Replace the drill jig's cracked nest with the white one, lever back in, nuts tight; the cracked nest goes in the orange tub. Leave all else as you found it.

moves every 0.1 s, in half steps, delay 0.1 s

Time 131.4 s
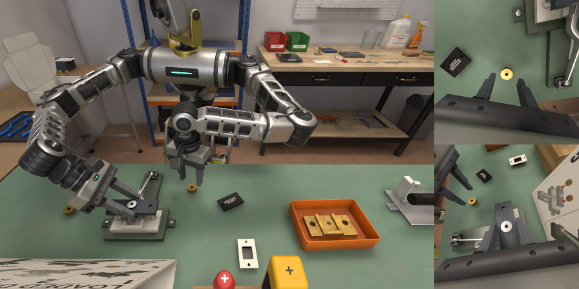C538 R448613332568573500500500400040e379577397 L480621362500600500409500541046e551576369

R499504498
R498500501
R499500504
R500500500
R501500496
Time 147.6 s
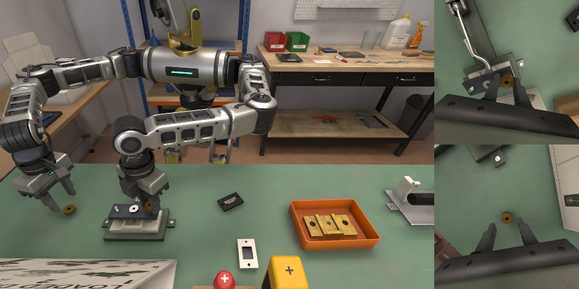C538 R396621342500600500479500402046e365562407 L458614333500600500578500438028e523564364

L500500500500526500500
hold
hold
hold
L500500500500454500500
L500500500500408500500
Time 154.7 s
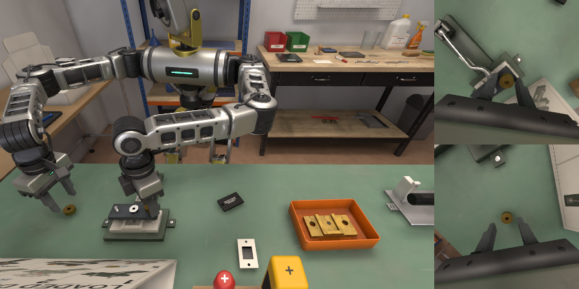C538 R396621342500600500479500402046e365562407 L458614333500600500558500418038e523564364

hold
hold
L500500500500454500500
L500500500500408500500
L500500500500388500500
L500500500500386500500
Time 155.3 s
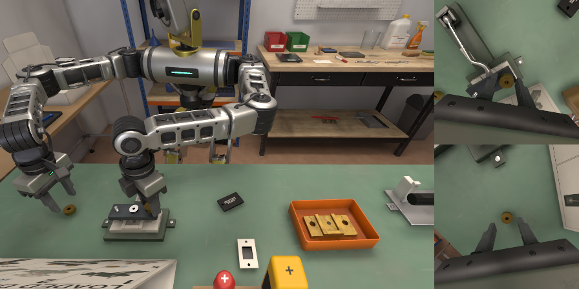C538 R396621342500600500479500402046e365562407 L458614333500600500580500439038e523564364

L500500500500386500500
L500500500500386500500
L500500500500386500500
L500500500500386500500
L500500500500386500500
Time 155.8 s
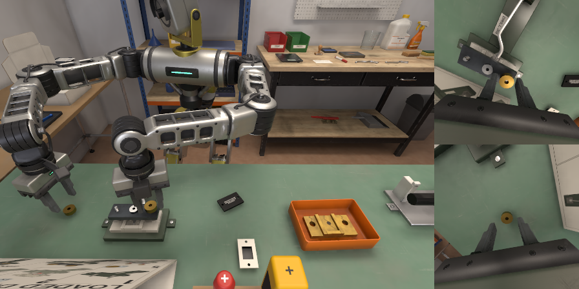C538 R396621342500600500479500402046e365562407 L458614332500600500588500548038e523564364

L500500500500386500500
L500500500499386502500
L500500500500386500500
L500500500500386500500e496508499
L498500499500386500500
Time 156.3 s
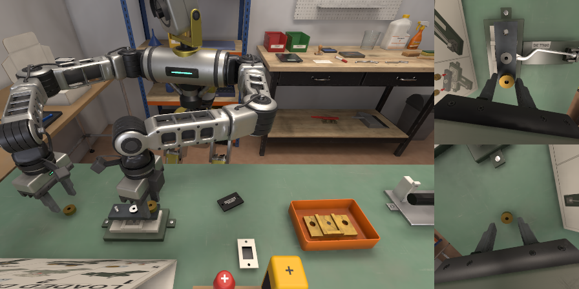C538 R396621342500600500479500402046e365562407 L458614332500600501503499600038e523565364

L500500500500386500500
L500498500498386499500
L500500500500386500500
L500500500500386500500
L500502500500386500500
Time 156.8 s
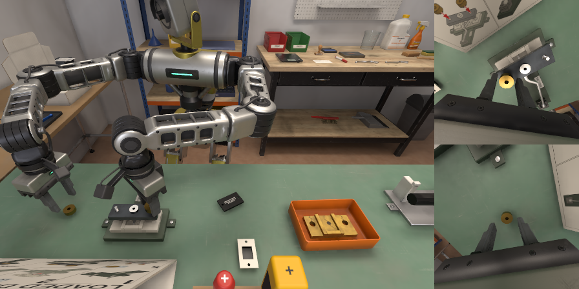C538 R396620342500600500479500402046e365563407 L458614332500600500415499553038e523566364

L500500500500386500500
L500500500500386500500
L500500500500386500500
L500500500500388500500e498512501
L500500500500388500500
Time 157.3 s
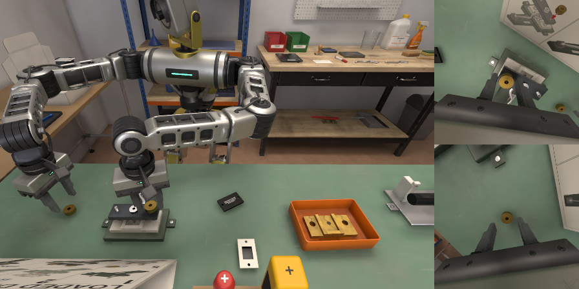C538 R396621342500600500479500402046e365563407 L458614332500600500407500463038e523567364

L500502500500386500500
L500502500500386500500
L500500500500386500500
L500498500500394500500
L500500500500432500500
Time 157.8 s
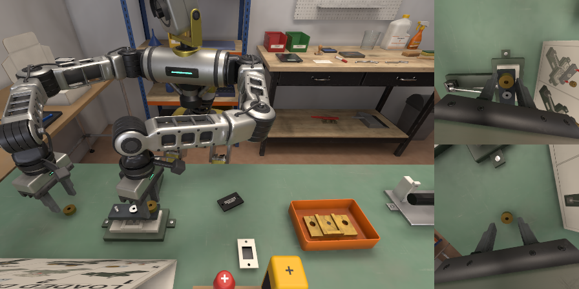C538 R396621342500600500479500402046e365562407 L458614332500600500495500400038e522570364

L500500500500474500500
hold
L500500500500500500462
hold
L500500500
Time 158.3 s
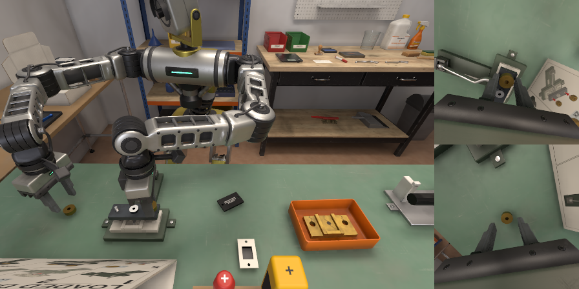C538 R396621342500600500479500402046e365562407 L458614333500600500516500401029e522570364

hold
L500500500500508500500
L500500500500546500500
L500500500500588500500
L500500500500610500500
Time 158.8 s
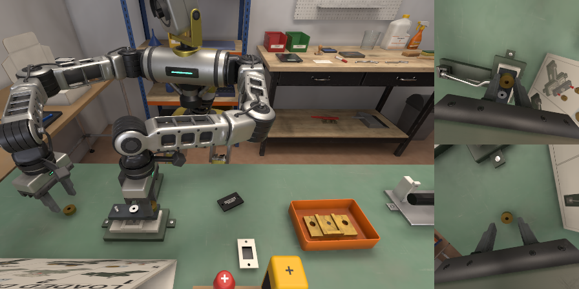C538 R396621342500600500479500402046e365562407 L458614333500600500493500400029e522570364

L500500500500614500500
L500500500500614500500
L500500500500614500500
L501500498500614500500
L501500498500614500500
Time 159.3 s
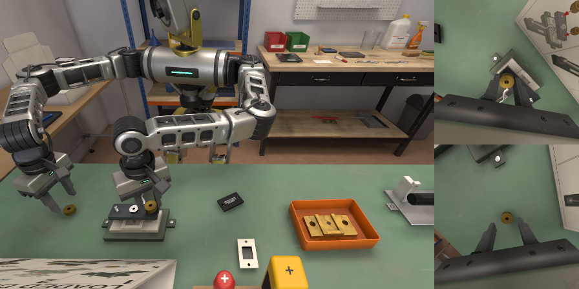C538 R396621342500600500479500402046e365562407 L458614333500600500411500455029e523568364

L501500498500614500500
L501500498500614500500
L501500498500614500500
L500500500500614500500
L500500500500614500500
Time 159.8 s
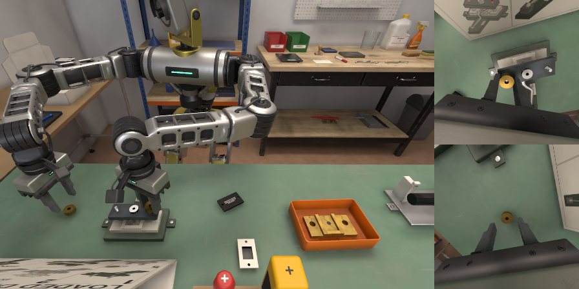C538 R396621342500600500479500402046e365562407 L458614333500600500423499563029e523566364

L498500499500614500500
L498500499500614500500
L498500499500614500500
L498500499500614500500
L500500500500614500500
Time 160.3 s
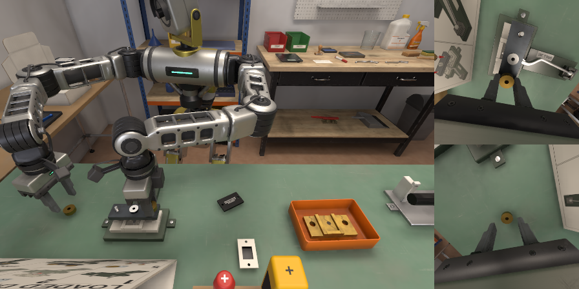C538 R396621342500600500479500402046e365562407 L458614333500600500505500600029e523566364

L500500500500614500500
L500500500500614500500
L498500499500614500500
L498500499500614500500
L500500500500614500500
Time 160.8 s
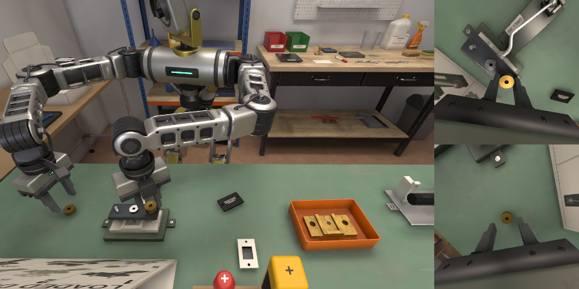C538 R396621342500600500479500402046e365562407 L458614332500600500593500537029e523565364

L500500500500614500500
L500500500500614500500
L500500500500614500500
L500500500500614500500
L500500500500606500510
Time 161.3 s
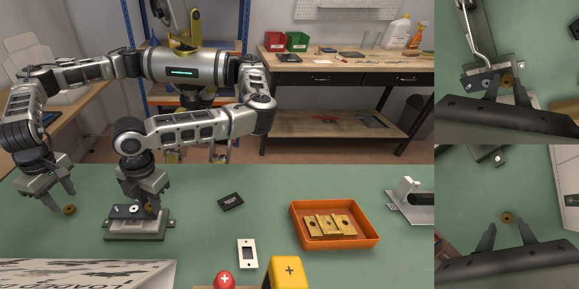C538 R396621342500600500479500402046e365562407 L458614332500600500584500447029e523564364

L500500500500568500509
L500500500500526500500
hold
hold
hold
L500500500500454500500
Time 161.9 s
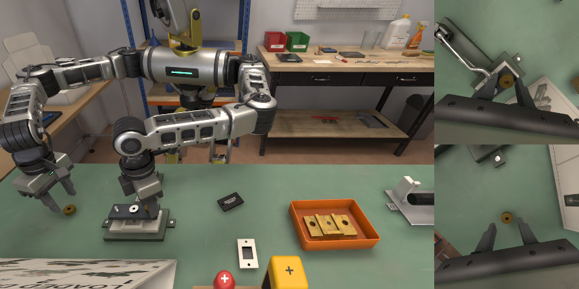C538 R396621342500600500479500402046e365562407 L458614332500600500556500417038e523564364

L500500500500408500500
L500500500500388500500
L500500500500386500500
L500500500500386500500
L500500500500386500500
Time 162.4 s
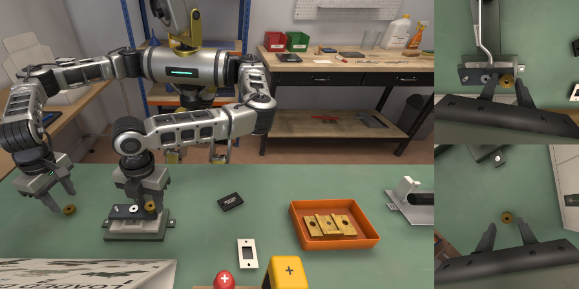C538 R396621342500600500479500402046e365562407 L458614332500600500599500487038e523564364

L500500500500386500500
L500500500499386502500
L500500500499386502500
L500500500500386500500
L500500500500386500500
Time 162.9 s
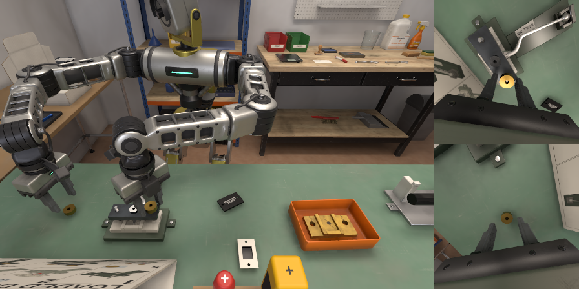C538 R396621342500600500479500402046e365562407 L458614332500600500552500585038e523565364

L500500500500386500500
L500500500500386500500e499514502
Re499500502 L500500500500386500500
L500502500500386500500e500506500
L500502500500386500500
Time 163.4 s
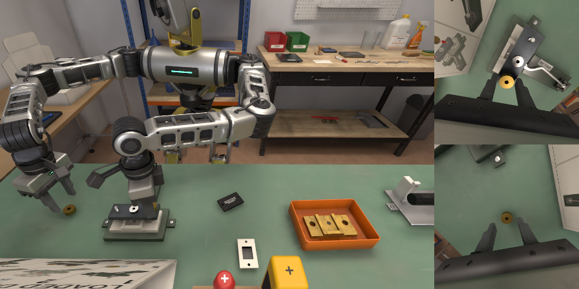C538 R396621342500600500479500402046e365561407 L458615333500600500462500593038e523567364

L500496500498386499500
L499500502500388500500
L500500500500388500500
L501502498500386500500
L500500500500386500500
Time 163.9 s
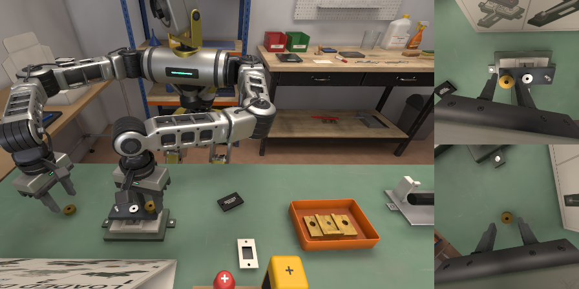C538 R396621342500600500479500402046e365562407 L458614332500600500400500504038e523567364

L500500500500386500500
L500500500500386500500
L500500500500386500500
L500500500500386500500
L500500500500386500500
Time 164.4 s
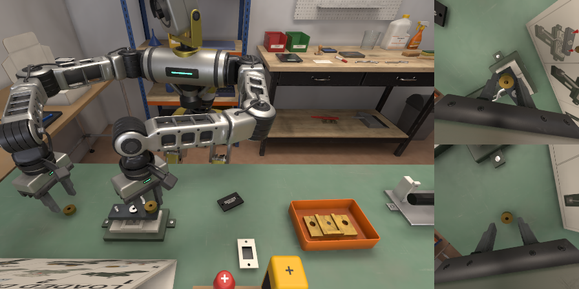C538 R396621342500600500479500402046e365562407 L458614332500600500438500422038e523568364

L500500500500386500500
L500500500500394500500
L499500502500432500500
hold
L500500500500496500500
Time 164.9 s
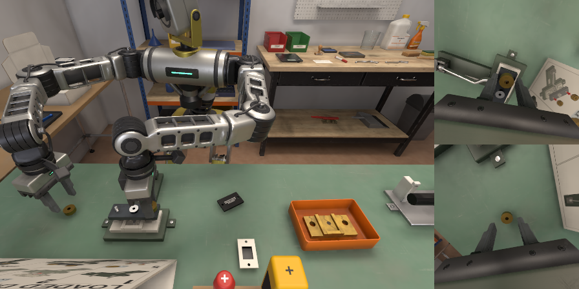C538 R396621342500600500479500402046e365562407 L458614333500600500515500401038e522569364

L501500498500500500462
hold
L500500500
hold
L500500500500508500500
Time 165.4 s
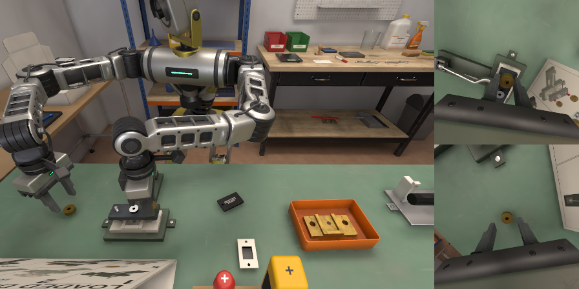C538 R396621342500600500479500402046e365562407 L458614333500600500515500401029e522570364

L500500500500544500500
L500500500500584500500
L500500500500604500500
L500500500500608500500
L500500500500608500500
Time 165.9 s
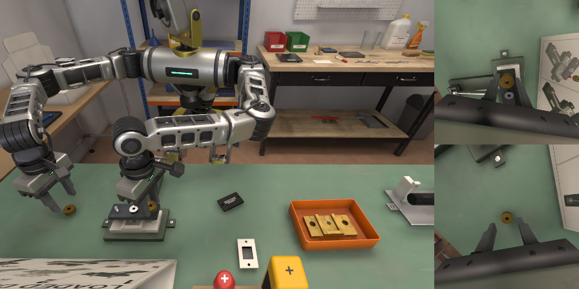C538 R396621342500600500479500402046e365562407 L458614333500600500448500415029e523568364

L500500500500608500500
L501500498500610500500
L501500498500610500500
L501500498500608500500
L501500498500608500500
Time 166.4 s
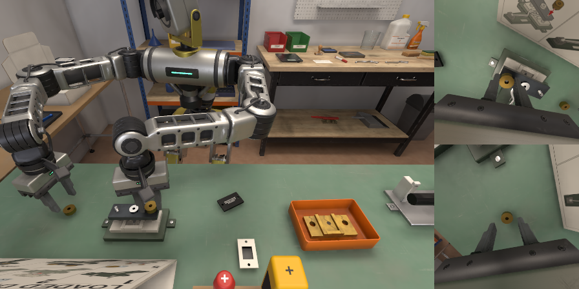C538 R396621342500600500479500402046e365562407 L458614333500600500401500488029e523567364

L500500500500608500500
L500500500500608500500
L500500500500608500500
L498500499500608500500
L498500499500608500500
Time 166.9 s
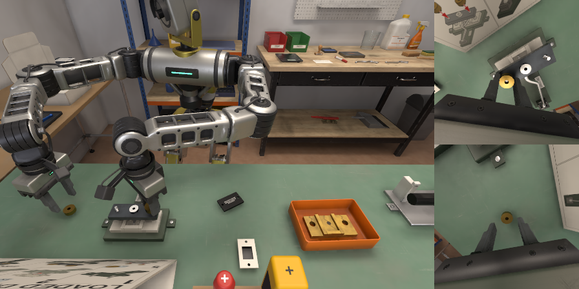C538 R396621342500600500479500402046e365562407 L458614333500600500435500576029e523566364

L498500499500610500500
L500500500500610500500
L500500500500608500500
L498500499500608500500
L498500499500610500500
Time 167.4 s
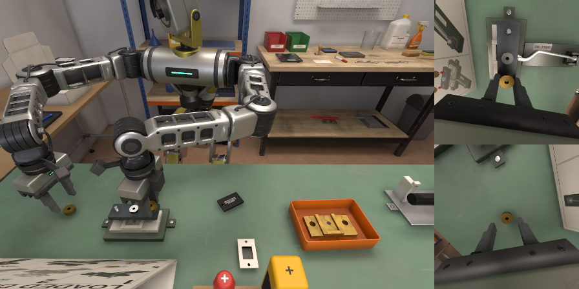C538 R396621342500600500479500402046e365562407 L458614332500600500538500593029e523565364

L498500499500610500500
L500500500500608500500
L500500500500608500500
L500500500500602500500
L500500500500564500500
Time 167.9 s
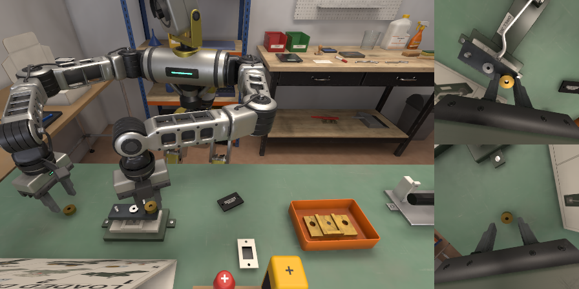C538 R396621342500600500479500402046e365562407 L458614332500600500598500521029e523565364

L500500500500526500500
hold
hold
R500522500 L500500500500538500500
R500542500 L500500500500574500500
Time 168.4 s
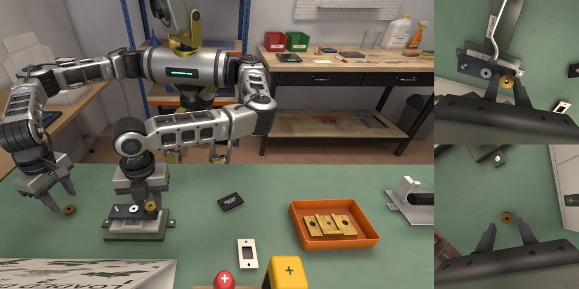C538 R396621342500600500479500402046e365562407 L458614332500600500600500508029e523565364

R500548500 L500500500500588500500
R500538500 L500500500500582500500
R500522500 L500500500500554500500
L500500500500524500500
hold
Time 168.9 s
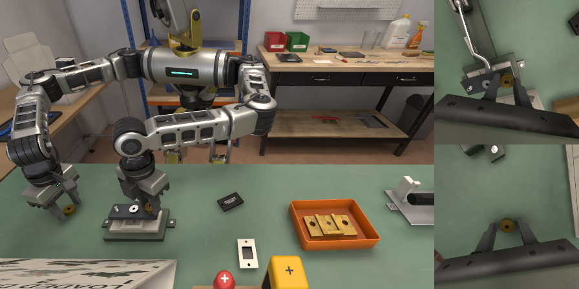C538 R396630342500600500479500402046e365566406 L458614332500600500586500449029e523564364

hold
R500498500500500500460 L500500500500502500517
R498498499500500500460
R500500500500500500471
R500500500
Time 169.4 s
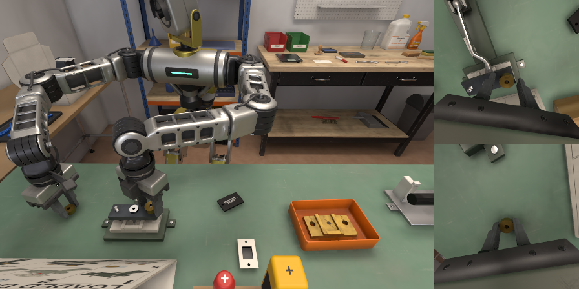C538 R396630342500600500479500402029e365566406 L458614332500600500585500448046e523564364

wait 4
L500496500
L502474501
R500498500 L504452501498500501540
R500486500 L515442505492492506540
R500472500 L531448509486482511536
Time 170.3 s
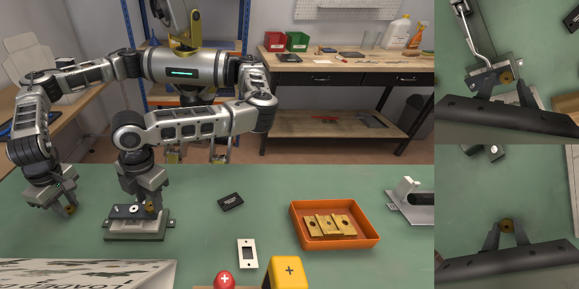C538 R396630342500600500479500402029e365566406 L458609332499600499585500448054e524562364

R500462500 L543464510481476515500
R500458500 L549482512478476517500
R501462498 L549490510476476518500
R502470501 L549490510476474518500
R500482500 L549490510478474519500
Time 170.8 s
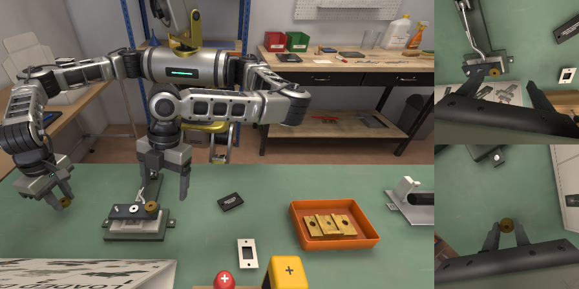C538 R396620342500600500479500402029e365562407 L470601335487597478594505467090e548560367

L549490512478476519500
R500500500 L549490512478476517500
L549488510478474517500
L551486511478474519500
L551486511478476517500
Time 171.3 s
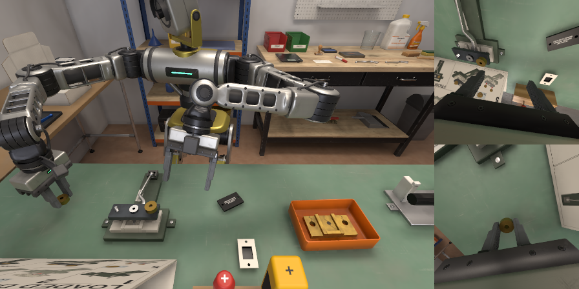C538 R396619342500600500479500402029e365562407 L483598338480587454598517488090e567562375

L545488509479478515500
L537492509482480511500
L523496507490488507500
hold
L501500498
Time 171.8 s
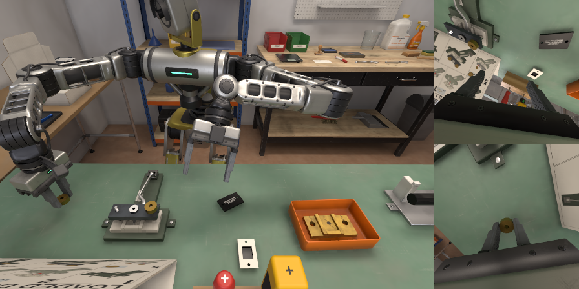C538 R396619342500600500479500402029e365562407 L493595341479576439596526501090e575563382

hold
L500500500
hold
R511494499
R529484494
R554470487
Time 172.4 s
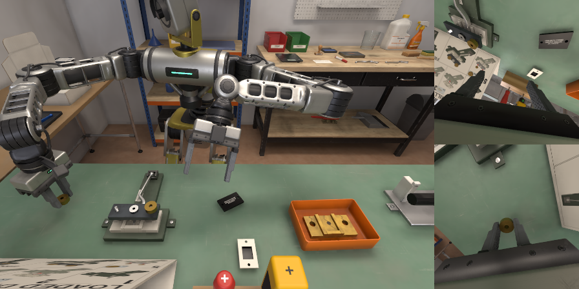C538 R397618341500600500479500402029e366561405 L493595341480576439596526501090e575563382

R574458482
R589456480
R596462478
R598476479
R599490477
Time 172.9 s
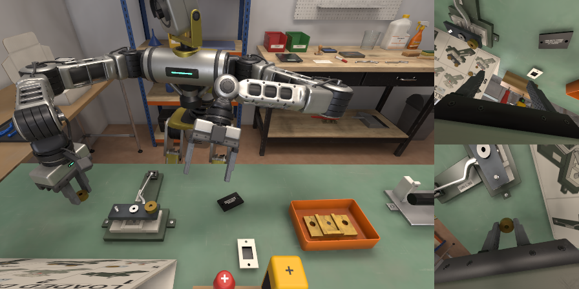C538 R416609337500600500479500402029e377557397 L493595341480576439596526501090e575563382

R587502480
R565512486
R536514492
hold
R502500499
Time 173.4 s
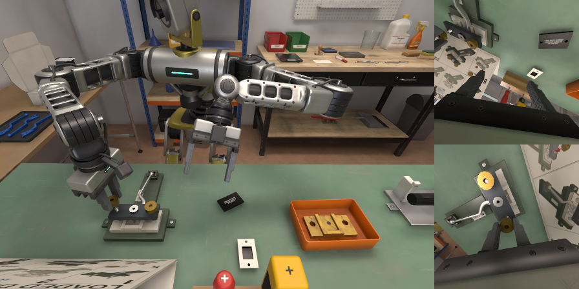C538 R436610333500600500479500402029e392558390 L493595340480576439596526501090e575563382

hold
hold
hold
R500508500
R500516500
R499520502
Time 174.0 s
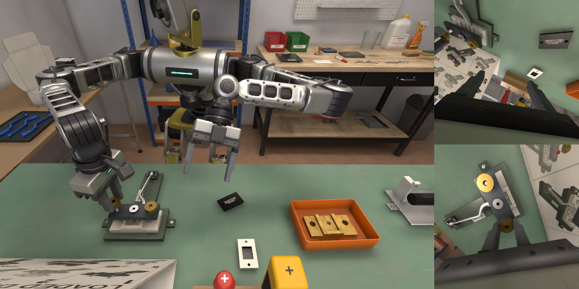C538 R436611332500600500479500402029e392558389 L493595341479576439596526501090e575563382

R499516502500508500500
R500510500500544500500
R500502500500582500500
R500502500500604500500
R500502500500608500500
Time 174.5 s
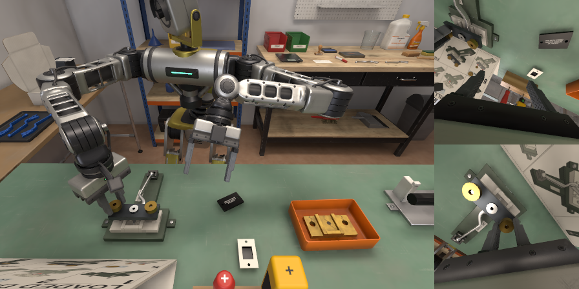C538 R436613332500600500442500418029e392559389 L493595341479576439596526501090e575563382

R500502500500608500500
R500502500500608500500
R500502500500608500500
R500502500500608500500
R500502500500608500500e502492499
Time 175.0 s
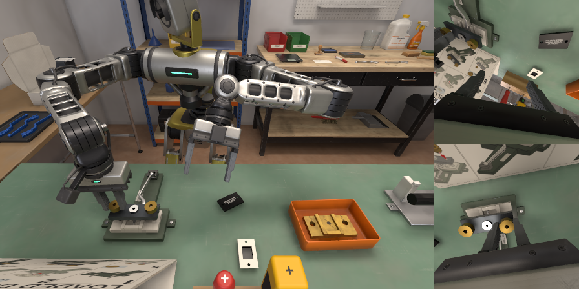C538 R436613332500600500401500513029e392559390 L493595341480576439596526501090e575563382

R500502500500606500500
R500502500500606500500
R500502500500608500500
R500502500500608500500
R500502500500608500500
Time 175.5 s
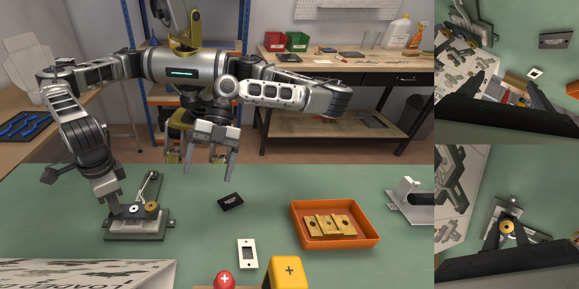C538 R436613332500600500448500585029e392557390 L493595341480576439596526501090e575563382

R499502502500608500500
R499502502500608500500
R499502502500608500500
R499502502500600500500
R500502500500564500500
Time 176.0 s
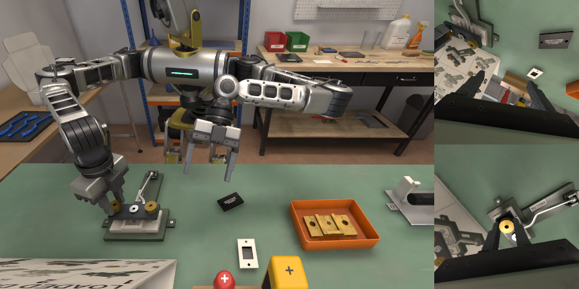C538 R436614333500600500542500591029e392557390 L493595340479576439596526501090e575563382

hold
R500502500500504500500
hold
hold
R499502502500500500510
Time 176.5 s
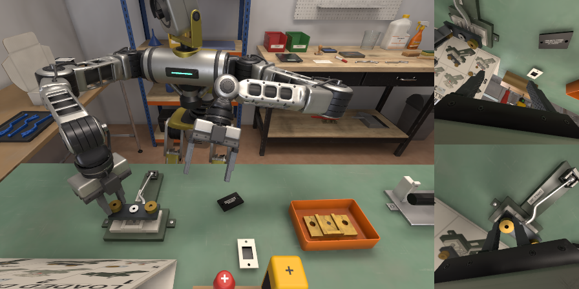C538 R436614333500600500559500581029e392557390 L493595341479576439596526501090e575563382

hold
R500502500
hold
R500500500500492500500
R500500500500452500500
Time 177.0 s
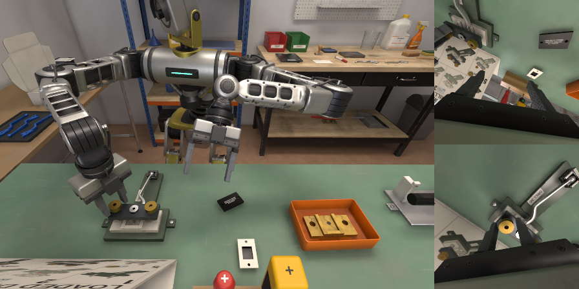C538 R436614333500600500558500581039e392557390 L493595340479576439596526501090e575563382

R500500500500412500500
R500500500500390500500
R500500500500386500500
R500498500500386500500
R501498498500386500500
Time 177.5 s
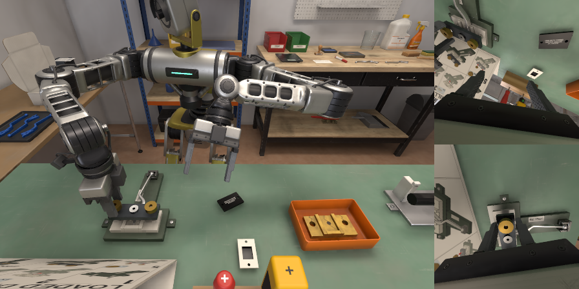C538 R436614333500600500478500597039e392558390 L493595340479576439596526501090e575563382

R501500498500386500500
R500500500500386500500
R500500500500386500500
R500500500500386500500
R500500500500386500500
